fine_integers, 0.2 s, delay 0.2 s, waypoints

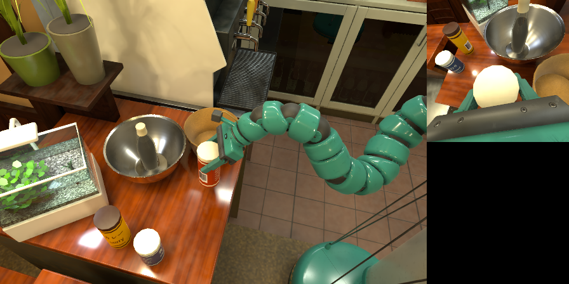R 722 32 165, 66 22 -72, 32 -95 0, 66. Camera 575 499 824, 16 -62 -77, -97 -26 0
72240,3173,16458,-27673,-4619,-11165,6611

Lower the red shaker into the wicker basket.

72973,1204,20970,-27668,-4562,-11301,5610
